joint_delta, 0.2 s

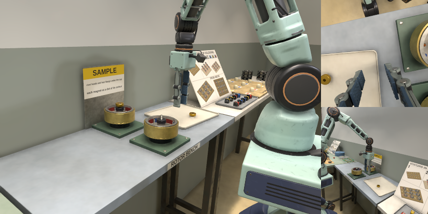R joints -16 22 -54 116 22 53 -44, 385 -203 114, -1 1 -100, 12 99 1, 44. Torso joints 280. Base. Camera 61 640 358, 42 -86 -29, -89 -45 4

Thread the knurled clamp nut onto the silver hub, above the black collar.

R639541570451514493236500 B500500500
